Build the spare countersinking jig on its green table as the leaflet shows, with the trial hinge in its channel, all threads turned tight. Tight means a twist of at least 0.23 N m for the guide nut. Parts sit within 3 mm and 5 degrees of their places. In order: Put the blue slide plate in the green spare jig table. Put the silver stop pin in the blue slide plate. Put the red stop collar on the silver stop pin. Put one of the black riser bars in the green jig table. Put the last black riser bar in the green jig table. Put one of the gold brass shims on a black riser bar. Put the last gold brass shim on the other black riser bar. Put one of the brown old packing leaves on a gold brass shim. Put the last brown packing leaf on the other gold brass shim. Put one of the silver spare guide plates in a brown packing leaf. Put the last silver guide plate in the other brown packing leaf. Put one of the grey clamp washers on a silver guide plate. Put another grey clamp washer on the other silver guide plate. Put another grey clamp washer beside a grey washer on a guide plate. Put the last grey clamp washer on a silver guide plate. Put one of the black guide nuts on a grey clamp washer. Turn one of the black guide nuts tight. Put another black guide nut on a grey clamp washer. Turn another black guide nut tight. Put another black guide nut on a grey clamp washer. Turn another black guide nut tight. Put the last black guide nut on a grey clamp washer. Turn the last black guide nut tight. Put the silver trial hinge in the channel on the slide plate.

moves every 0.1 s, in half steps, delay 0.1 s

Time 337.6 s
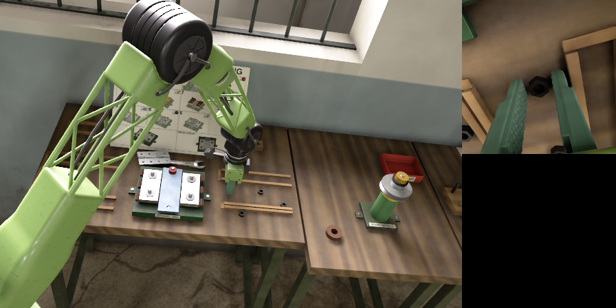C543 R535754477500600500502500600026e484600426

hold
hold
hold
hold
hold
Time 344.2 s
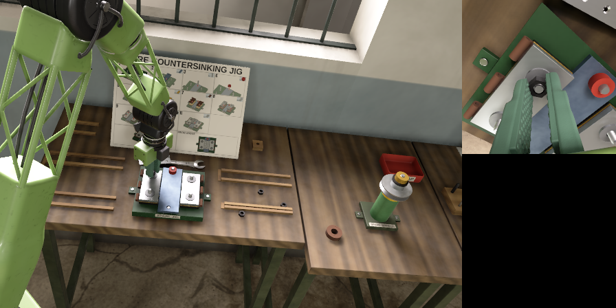C543 R476742474500600500564500577016e446581419

R500502500500582500500
R500502500500582500500
R500502500500582502500
R500502500500582502500
R500502500500584500500
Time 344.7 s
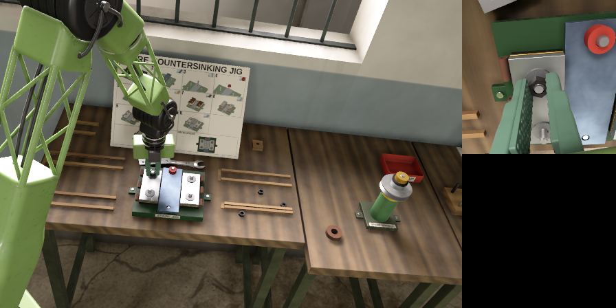C543 R476742474500600500599500511016e446581419

R500502500500584500500
R500502500500582500500
R500502500500582500500
R500502500500582500500
R500502500500582500500
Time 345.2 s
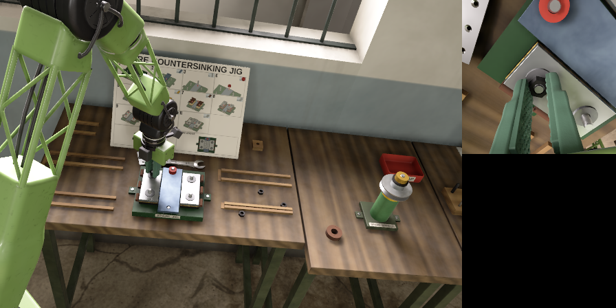C543 R476742474500600500579500439016e446581420

R500502500500584500500
R500502500500584500500
R500502500500582500500
R500502500500582500500
R500502500500582500500
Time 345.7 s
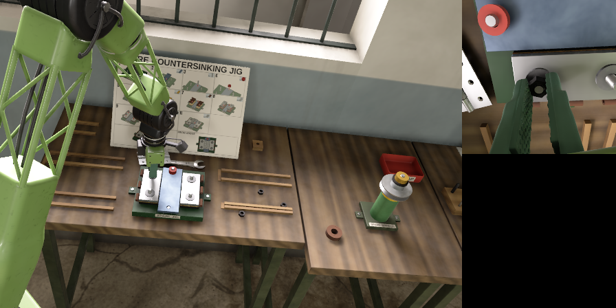C543 R476742474500600500514500401016e446581420

R500502500500582500500
R500502500500584500500
R500502500500584500500
R500502500500582500500
R500502500500582500500
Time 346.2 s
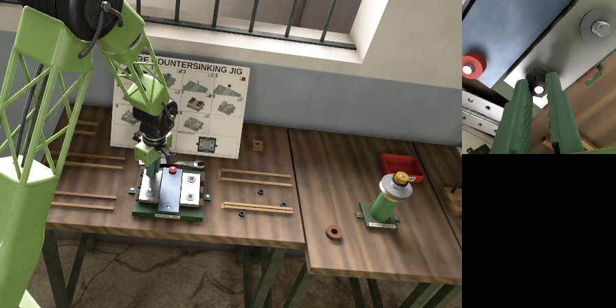C543 R476742474500600500441500419016e446581420

R500500500500582500500
R500500500500582500500
R500500500500584500500
R500500500500584500500
R500500500500582500500
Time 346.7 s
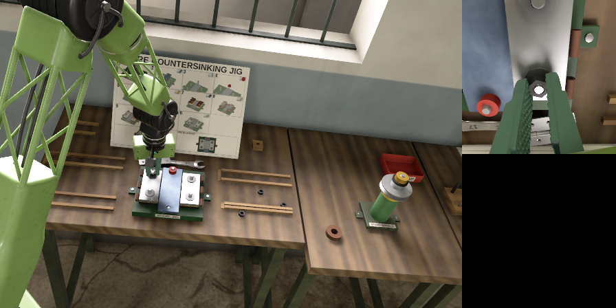C543 R476742474500600500400500491016e446581420

R500500500500566500500
R500500500500536500500
hold
hold
R500500500500498500510
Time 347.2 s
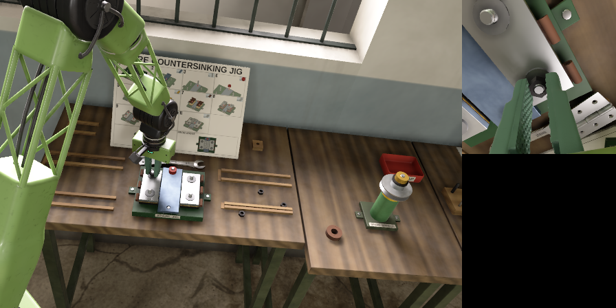C543 R476742474500600500404500529016e446581420

R500500500500500500509
hold
hold
R500500500500496500500
R500500500500468500500
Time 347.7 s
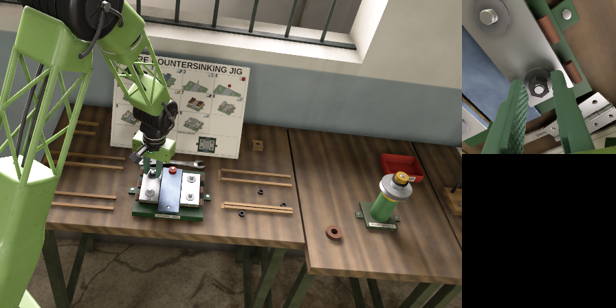C543 R476742474500600500404500529025e446581420

R500500500500436500500
R500498500500420500500
R500498500500416500500
R500498500500416500500
R500500500500416500500
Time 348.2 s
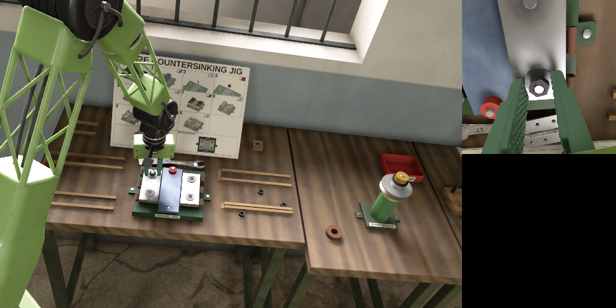C543 R476742474500600500403500475025e446581420

R500500500500416500500
R500500500500416500500
R500500500500416500500
R500500500500416500500
R500500500500416500500
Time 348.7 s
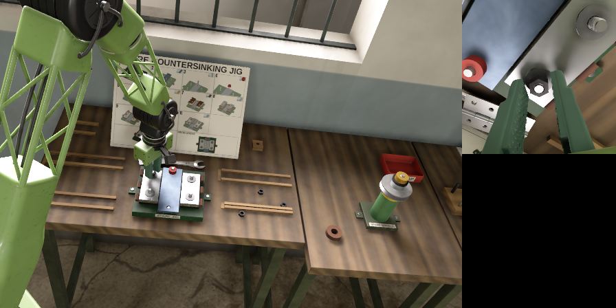C543 R476742474500600500449500414025e446581419

R500500500500416500500
R500500500500416500500
R500500500500416500500
R500500500500416500500
R500500500500418500500
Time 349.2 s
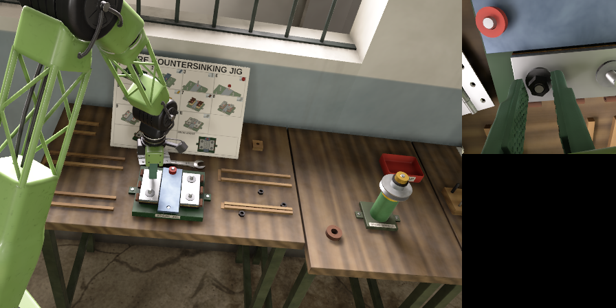C543 R476742474500600500524500403025e446581419

R500500500500418500500
R500500500500416500500
R500500500500416500500
R500502500500416500500
R500500500500416500500
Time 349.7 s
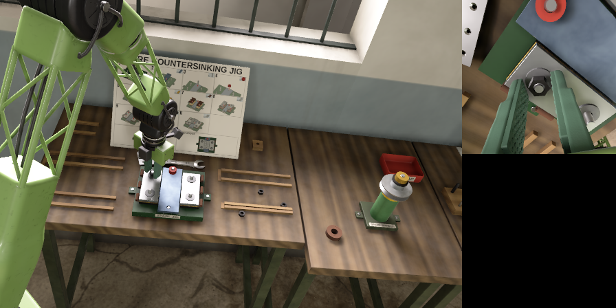C543 R476742474500600500585500448025e446581419

R500500500500416500500
R500500500500416500500
R500500500500416500500
R500500500500416500500
R500500500500416498500
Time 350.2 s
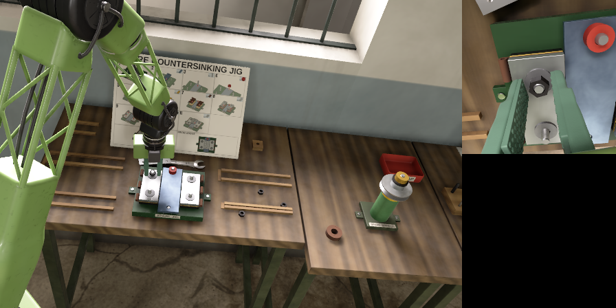C543 R476742474500600500597500523025e446581419

R500500500500416498500
R500500500500416500500
R502500500500416500500
R500500500500416500500
R500500500500418500500
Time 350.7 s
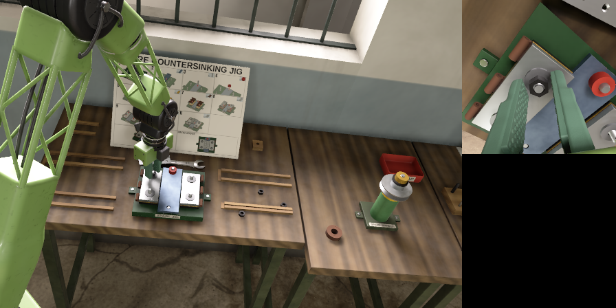C543 R476742474500600500553500585025e446581419

R500500500500418500500
R500500500500416500500
R500500500500428500500
R500500500500460500500
R500500500
